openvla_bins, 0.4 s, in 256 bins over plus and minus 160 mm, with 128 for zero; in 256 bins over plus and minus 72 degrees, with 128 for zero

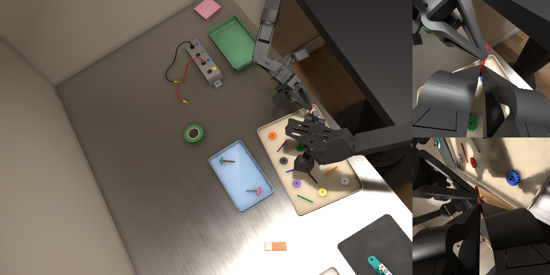R 302 -92 1205, 74 67 7, -7 -3 100, 3. L 301 -59 1197, 8 -49 87, 97 24 4, 3. Camera 1188, -23 -40 -89

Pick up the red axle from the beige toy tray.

129 128 128 128 128 128 0 128 128 128 128 128 128 156
